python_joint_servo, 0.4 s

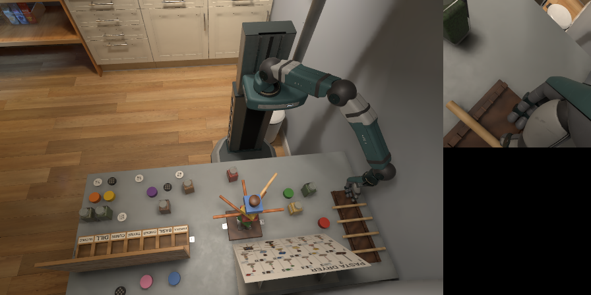R joints -34 64 63 56 -146, 598 330 50, 56 -3 -83, -83 -2 -56, 18, tips 15 30 124, 21 63 126, 4 64 125. Torso joints 696. Base. Camera 893 -355 1115, -50 9 -86, 12 99 3
arm.servo_j([-0.599, 1.121, 1.108, 0.974, -2.545])
arm.gripper.move(0.018)
arm.move_thumb(0.015, 0.030, 0.124)
arm.move_index(0.021, 0.063, 0.126)
arm.move_middle(0.004, 0.064, 0.125)
torso.move(0.696)
base.move(0.000, 0.000, 0.000)

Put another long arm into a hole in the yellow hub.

arm.servo_j([-0.570, 1.224, 0.945, 1.052, -2.574])
arm.move_index(0.021, 0.063, 0.125)
arm.move_middle(0.004, 0.063, 0.125)
base.move(0.000, 0.000, 0.001)
